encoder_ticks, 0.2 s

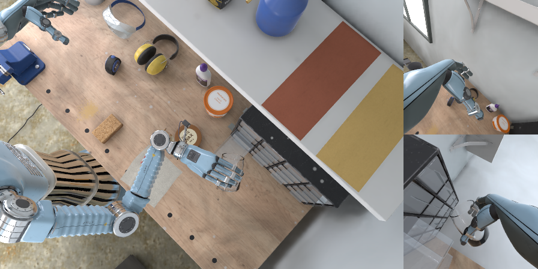R joints 26 38 -17 89 -51 -94 84, 546 -511 205, 25 -67 -70, 14 -69 71, 79, tips 16 42 129, 25 137 128, 6 138 127, -11 136 123, -27 134 106. L joints 112 62 -59 117 -102 98 -24, 499 48 518, 43 -71 -56, -65 -67 35, 108, tips 16 -23 126, 25 -155 127, 7 -155 127, -11 -156 122, -28 -156 103. Torso joints 482. Camera 424 -491 1244, 14 12 -98, 70 -72 1
2341,2483,1850,3062,1469,975,3007,79,16,42,129,25,137,128,6,138,127,-11,136,123,-27,134,106,3324,2758,1379,3381,883,3166,1775,108,16,-23,126,25,-155,127,7,-155,127,-11,-156,122,-28,-156,103,482

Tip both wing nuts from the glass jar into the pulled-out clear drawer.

2351,2496,1814,3042,1458,971,2954,64,15,66,129,24,114,128,6,123,127,-11,131,123,-27,134,106,3324,2759,1379,3381,883,3166,1775,108,16,-23,126,25,-155,127,7,-155,127,-11,-156,122,-28,-156,103,482
